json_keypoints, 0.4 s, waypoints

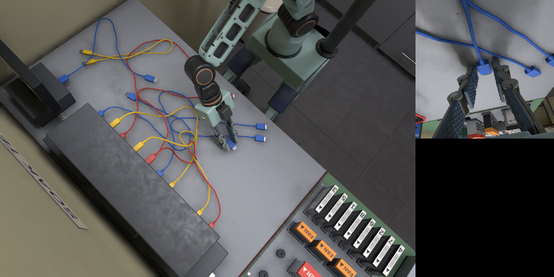R 499 136 844, -1 58 -82, -100 -2 0, 27. Base. Camera 851 229 1786, -31 -15 -94, -69 71 12
{"arm": {"points": [500.2, 66.9, 942.4, 522.2, 136.7, 844.5, 475.4, 135.5, 844.4]}, "base": [0.0, 0.0, 0.000]}

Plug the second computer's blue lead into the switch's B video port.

{"arm": {"points": [499.8, 66.1, 940.7, 508.6, 135.3, 842.5, 488.6, 134.8, 842.4]}, "base": [-0.3, 0.3, 0.000]}
